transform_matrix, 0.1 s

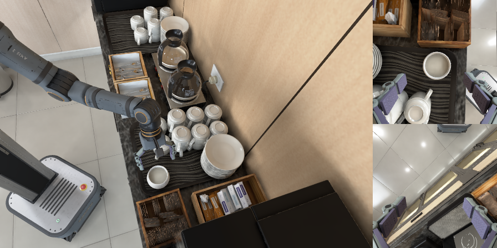R 641 -216 260, 0 0 -100, 0 100 0, 106. L 638 248 137, 30 -27 -91, -66 -76 1, 106. Camera 799 -9 943, -15 49 -86, 89 45 10
right matrix: -1.000 0.000 -0.001 0.641 0.000 1.000 -0.003 -0.216 0.001 -0.003 -1.000 0.260; gripper: 0.106
left matrix: 0.693 -0.655 0.302 0.638 -0.597 -0.756 -0.271 0.248 0.405 0.007 -0.914 0.137; gripper: 0.106

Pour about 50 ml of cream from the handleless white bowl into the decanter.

right matrix: -1.000 0.000 -0.001 0.641 0.000 1.000 -0.002 -0.217 0.001 -0.002 -1.000 0.260
left matrix: 0.741 -0.599 0.302 0.653 -0.555 -0.800 -0.227 0.227 0.378 0.001 -0.926 0.115
